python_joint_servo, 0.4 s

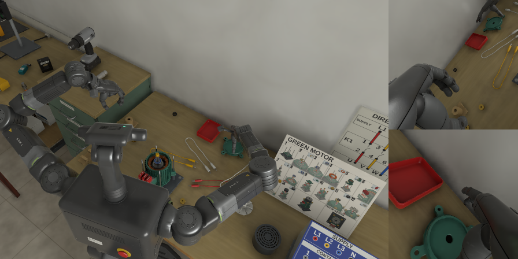R joints 97 38 -117 68 90 -32 30, 655 -251 58, -3 10 -99, 99 13 -2, 96, tips -2 -9 121, 26 138 103, 4 132 118, -15 130 111, -37 120 88. L joints 114 68 -77 114 101 -79 14, 422 250 352, 1 0 -100, -81 58 0, 42, tips 15 -18 124, 24 -75 125, 6 -76 126, -10 -40 66, -21 -39 59. Torso joints 263. Base. Camera -330 -319 1225, 64 18 -75, 32 -94 5
right.servo_j([1.686, 0.660, -2.049, 1.181, 1.574, -0.557, 0.521])
right.gripper.move(0.096)
right.move_thumb(-0.002, -0.009, 0.121)
right.move_index(0.026, 0.138, 0.103)
right.move_middle(0.004, 0.132, 0.118)
right.move_ring(-0.015, 0.130, 0.111)
right.move_little(-0.037, 0.120, 0.088)
left.servo_j([1.984, 1.194, -1.344, 1.988, 1.767, -1.381, 0.249])
left.gripper.move(0.042)
left.move_thumb(0.015, -0.018, 0.124)
left.move_index(0.024, -0.075, 0.125)
left.move_middle(0.006, -0.076, 0.126)
left.move_ring(-0.010, -0.040, 0.066)
left.move_little(-0.021, -0.039, 0.059)
torso.move(0.263)
base.move(0.000, 0.000, 0.000)

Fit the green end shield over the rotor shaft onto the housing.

right.servo_j([1.610, 0.637, -2.051, 1.145, 1.525, -0.496, 0.550])
right.move_thumb(-0.002, -0.010, 0.121)
right.move_middle(0.004, 0.131, 0.118)
left.move_index(0.024, -0.074, 0.125)
left.move_little(-0.021, -0.040, 0.059)
